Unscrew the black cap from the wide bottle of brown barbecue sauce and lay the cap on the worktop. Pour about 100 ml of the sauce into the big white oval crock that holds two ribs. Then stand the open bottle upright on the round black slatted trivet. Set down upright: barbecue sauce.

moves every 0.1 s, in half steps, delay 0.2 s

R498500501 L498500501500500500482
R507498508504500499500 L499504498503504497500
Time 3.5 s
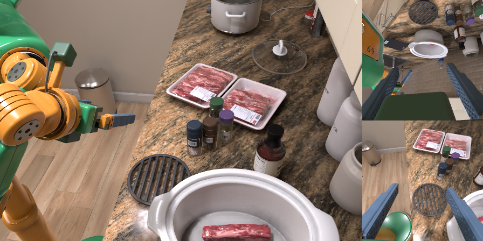C543 R466593360520563575594510467080e425597315 L439571446540566436581506558080e382570493

R521494519508502498500 L501510491505512490500
R541488535517502494500 L505518484511524482500
R563482553524504490500 L512526477519534475500
R582476566532506488500 L518532471524542469500
R592474571537510486500 L519534467524546465500
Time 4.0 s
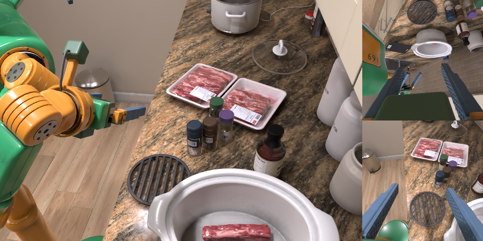C543 R474591367522554581594511467080e429598315 L441574443538566435590491544062e385572493

R599474571539512483500 L519536467524548465500
R600476571539516479500e538524513 L517536467526550464500
R604486567538520480500e534526514 L515536468526550464500
R604500561533524479500e532522515 L515534468527550466500
R603522553525532481500e526514510 L515534470527550466500
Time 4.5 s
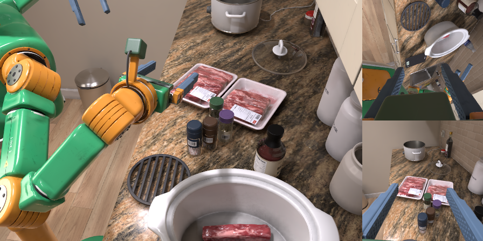C543 R501586386536520591592510461080e440602317 L446584434531570436590456495062e395577491

R600544543516540484500e525502507 L516534472528550468500
R575548530509536489500 L512526477523542474500
R542540514502526493500 L506516486515528482500
R520532504497518497500 L501510491511518488500
R514526504497514499500e527426485 L499508492510514491500
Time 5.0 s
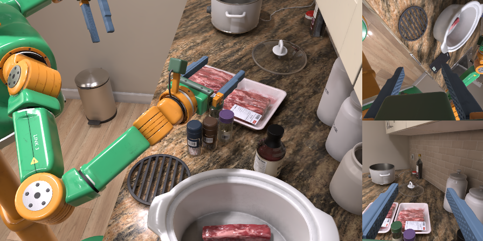C543 R524595397561503579579506439080e447602319 L451592427524577440566442453062e405578487

R517526507498514501500e540414493 L499508492508514491500
R521534506498516501500e542440505 L504510492508516491500
R525540505496518501500 L506512494510518491500
R532562502495526504500 L511518488518528484500
R541596495490540509500 L515524481526542477500
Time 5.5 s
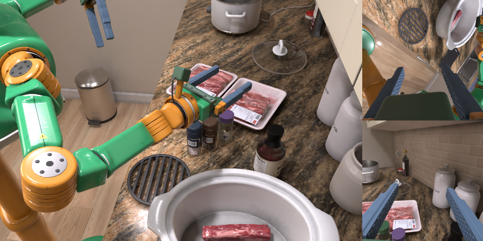C543 R529603398571505571570505429080e455586318 L452594424522580444553442439062e408578485

R536620486485548513500 L515528476531550473500
R527628481485550518500 L517530476533552473500
R518628477488548521500e569530585 L518528477533552473500
R510626474488548523500 L517526480532550475500
R504618473490544522500 L515524481530548476500
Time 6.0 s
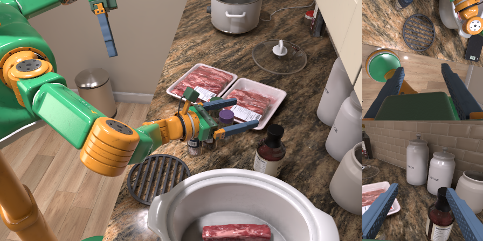C543 R539633395591520537537503407080e475587335 L457602418519589458506456410062e417576476

R502604474492540521500 L515520481528544476500
R502580480495530518500 L512514484524534482500
R502554487498520513500 L507510489517524488500
R501526491498512507500 L501506496508512493500
L497502499501504497500
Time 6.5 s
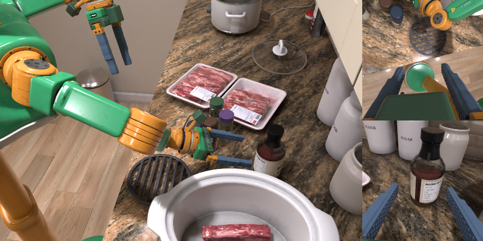C543 R541658389593536506507500400080e481598352 L462607414523593472468480407062e422573469

R496500501
R496498501
hold
hold
L496500499
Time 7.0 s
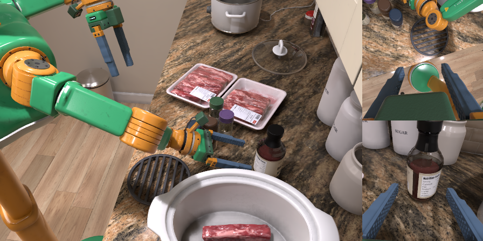C543 R541659388593537504504500400080e481599353 L462607414523593473466481408062e423574469

R496498499 L494500500
hold
hold
hold
R506500500
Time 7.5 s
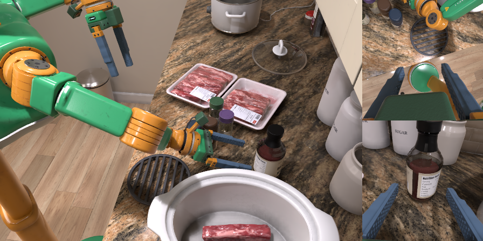C543 R541659388593537504504500400080e481598352 L462607414523593472466481408062e422574469

R519502500
R532506502
R543510503
R547516504
R549520503
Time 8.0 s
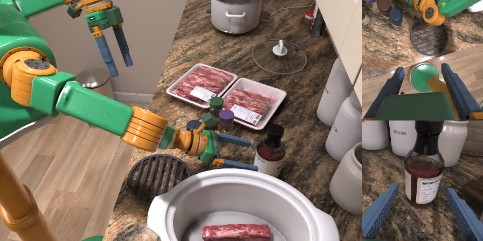C543 R548660388593537504504500400080e482599355 L462607414523593473466481408062e423574469

R549520503
R545518502
R532514502
R521508501
hold
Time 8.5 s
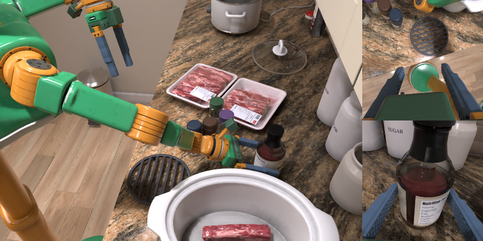C543 R561666389593537504504500400080e481605364 L462607414523593473466481408062e422574469

hold
hold
R496498499500500500460
R498498501500500500460
R498498501500500500460
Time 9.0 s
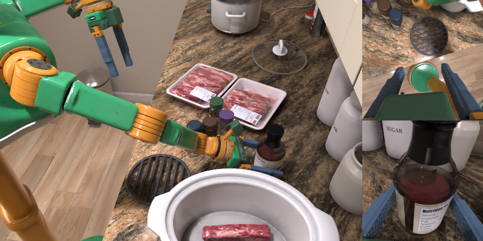C543 R562666389593537504504500400073e480606365 L462607414523593473466481408062e422574469

R498498501500500500490 L496500501
R496498501500500500490
R496498501500500500490
hold
hold
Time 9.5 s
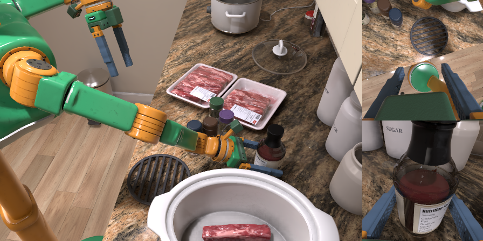C543 R562666389593537504504500400073e480606365 L462607414523593473466481408062e422574469

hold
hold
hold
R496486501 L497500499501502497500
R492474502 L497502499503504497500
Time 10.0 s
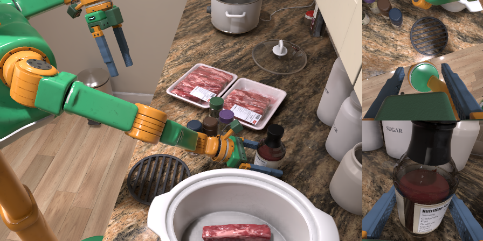C543 R562666389593537504504500400073e480606365 L461607414523593473466481408062e422574469

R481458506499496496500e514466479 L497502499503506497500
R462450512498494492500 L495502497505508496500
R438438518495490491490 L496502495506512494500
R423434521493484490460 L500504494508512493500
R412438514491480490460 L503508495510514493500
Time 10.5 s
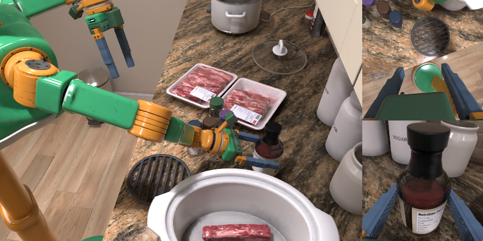C543 R555656391593535507509498400076e483597357 L462608413524594475459486410062e423573468

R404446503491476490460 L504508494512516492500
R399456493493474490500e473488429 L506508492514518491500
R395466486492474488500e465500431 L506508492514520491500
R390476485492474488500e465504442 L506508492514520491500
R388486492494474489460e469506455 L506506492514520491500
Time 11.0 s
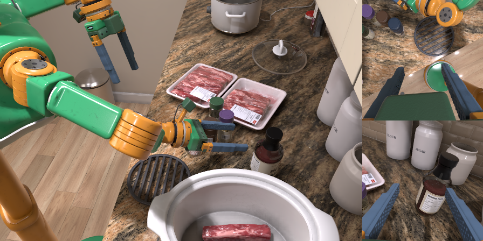C543 R530643392592529525529489405059e477592340 L464610411527594481445499417062e425572464

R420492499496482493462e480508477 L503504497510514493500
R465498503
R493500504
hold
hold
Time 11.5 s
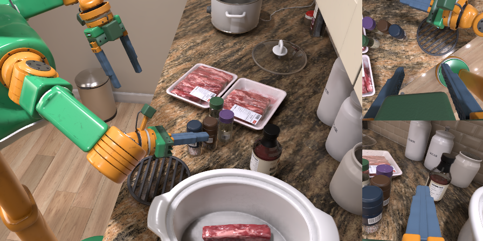C543 R514642391590526535540484410000e473593334 L465611410530594485437508423062e426572462

hold
R508500499503504501540
R524504503504510505540
R544512505507518510540
R559520506509524514540
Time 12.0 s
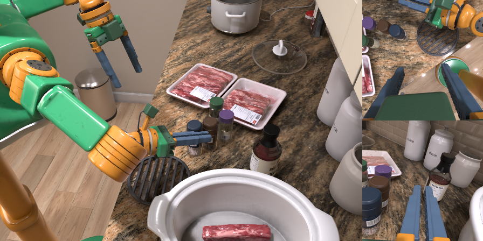C543 R517642391591527533537486408027e474593335 L465611410530594485437508423062e426572462

R571528506512530517534
R575534503512532517500
R559542494511530513500
R539548483507524508500
R519544481503516503500
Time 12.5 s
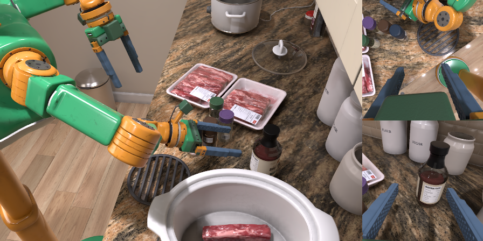C543 R535650391592536512514499401080e479596345 L466611410530594485437508423062e426572462

R506532486500510500500
R499516492
hold
hold
hold
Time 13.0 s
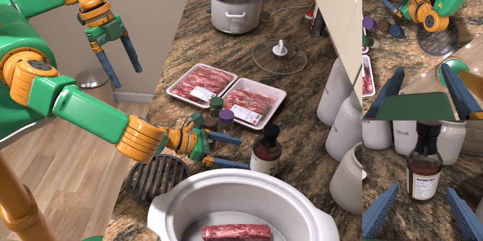C543 R539658388593537505506500400080e480600349 L466611410530594485437508423062e426572462

hold
R506502500
R517504501
R528510503
R539514504
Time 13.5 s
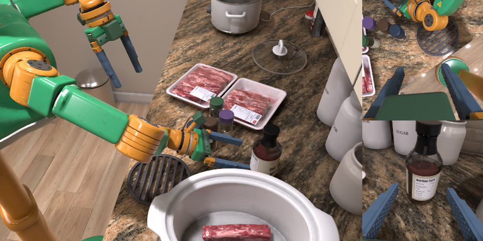C543 R541658388593537505505500400080e480600350 L466611410530594485437508423062e426572462

R547518504
R549520503
R547520504
R543518503
R532512502
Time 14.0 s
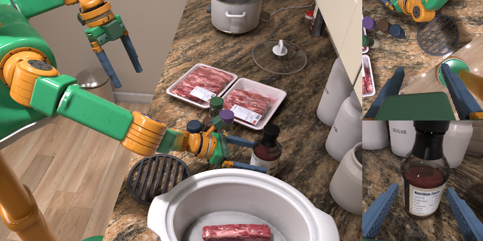C543 R554663389593537505506500400080e480604357 L466611410530594485437508423062e426572462

R521508500
R508504499
hold
hold
R496496501500500500460
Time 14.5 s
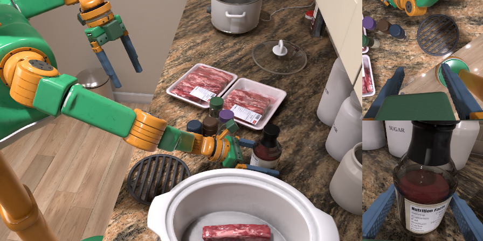C543 R560666390593537505506500400080e480606361 L466611410530594485437508423062e426572462

R496498501500500500460
R497498499500500500460
R496498501500500500490
R496498501500500500490
R496498501500500500490
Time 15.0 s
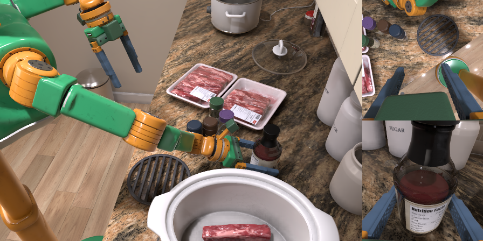C543 R560666390593537505506500400072e480606361 L466611410530594485437508423062e426572462

hold
hold
hold
hold
L496500501
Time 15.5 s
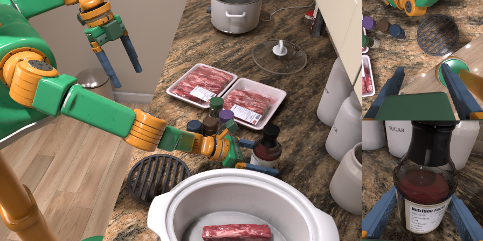C543 R560666390593537505506500400073e480606361 L466611410530594485437508423062e426572462

R496492501
R494482502
R489466504499498498500e510476486 L496500499502502499500
R473454509498496494500 L493500498503504497500
R456442512496494493500 L493500498503504497500
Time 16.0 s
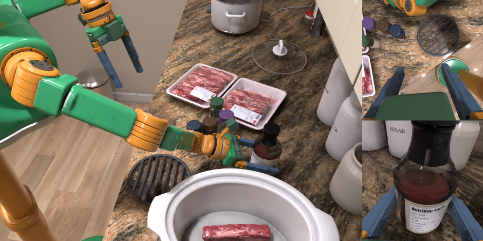C543 R559663390592538506506500400073e481604359 L466611410530594485437508423062e426572462

R437428518495490491500
R421426515493484490500 L496502499504504499500
R411434505492478488500 L497504499503506497500
R404448495492474488500 L499504496505506496500
R399462486492474488500 L499506496505506496500
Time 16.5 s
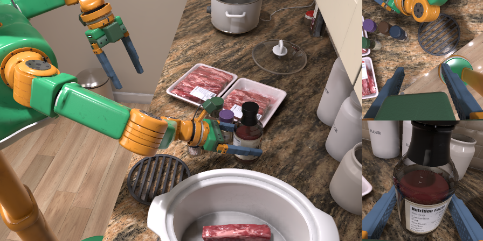C543 R542647393593532515518493402073e480595346 L466612410531594487434511426062e426571461

R393476482492474488500 L501510496506504498500
R391486487493476490500 L501512497504504499500
R389494496493476490500 L502512499
R387500509493476490500 L501512502501502497500
R391508527493476490500e493542511 L501512502
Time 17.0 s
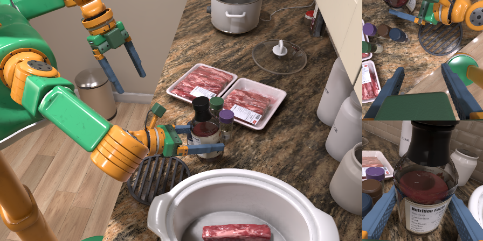C543 R514642389590526534539484409073e473594334 L468614408532594489431515429062e427572460

R397518546493476490500e490562522 L500510500
R410526560493474490500e485568526 L497508499
R428530569493474492500 L497508499
R447528565494476494500 L497506499
R466522551496482495500 L498504501
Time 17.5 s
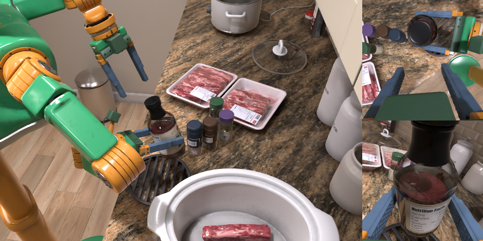C543 R490647401583521552556473421073e470609340 L469617408532594489431516430062e427574460

R479512532497488497500 L498504501
hold
hold
R496498499
hold
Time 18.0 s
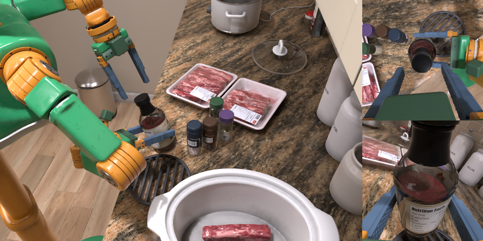C543 R486651409578520559562470427073e470613344 L469618408532594489431516430062e427574459

hold
hold
R494498502 L494498502
R494498502 L494498502
hold
